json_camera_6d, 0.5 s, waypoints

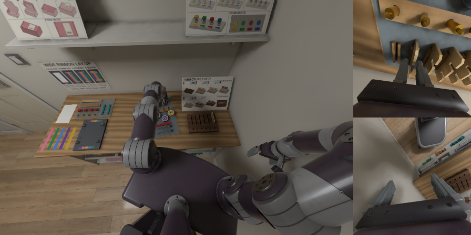R 418 199 586, 0 51 86, -93 -31 18, 94. L -136 -163 1100, -8 19 98, -97 19 -12, 24. Base. Head 21 59. Camera 913, 0 -51 -86
{"right": {"position": [0.418, 0.199, 0.586], "rotation": [-0.359, 0.801, -0.480, -0.933, -0.308, 0.185], "gripper": 0.094}, "left": {"position": [-0.136, -0.163, 1.100], "rotation": [0.209, 0.963, -0.173, -0.975, 0.190, -0.116], "gripper": 0.024}, "base": [0.000, 0.000, 0.000], "head": [0.367, 1.031]}

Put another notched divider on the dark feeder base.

{"right": {"position": [0.417, 0.199, 0.586], "rotation": [-0.359, 0.801, -0.479, -0.933, -0.308, 0.184], "gripper": 0.094}, "left": {"position": [-0.136, -0.164, 1.100], "rotation": [0.209, 0.963, -0.172, -0.975, 0.191, -0.116], "gripper": 0.000}, "base": [0.000, 0.000, 0.000], "head": [0.366, 1.031]}
